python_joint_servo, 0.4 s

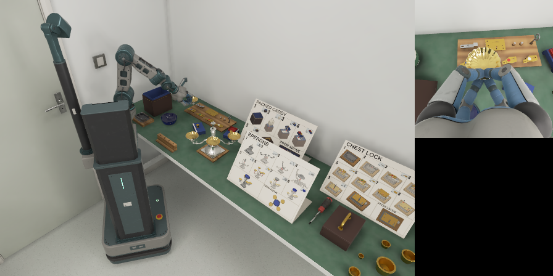R joints 21 77 3 137 -24 6 107, 289 -467 961, 32 -56 -76, -88 13 -46, 2, tips 0 -9 157, 11 0 157, 0 12 157, -13 0 157. Torso joints 580. Base. Camera -1439 -217 2001, 77 -17 -62, -22 -98 0
arm.servo_j([0.372, 1.352, 0.057, 2.386, -0.417, 0.099, 1.867])
arm.gripper.move(0.002)
arm.move_thumb(0.000, -0.009, 0.157)
arm.move_index(0.011, 0.000, 0.157)
arm.move_middle(0.000, 0.012, 0.157)
arm.move_ring(-0.013, 0.000, 0.157)
torso.move(0.580)
base.move(0.000, 0.000, 0.000)

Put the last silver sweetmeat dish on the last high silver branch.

arm.servo_j([0.470, 1.500, -0.066, 2.399, -0.409, 0.162, 1.923])
arm.gripper.move(0.000)
arm.move_thumb(0.000, 0.002, 0.150)
arm.move_index(-0.005, 0.000, 0.147)
arm.move_middle(0.000, -0.005, 0.147)
arm.move_ring(0.005, 0.000, 0.147)
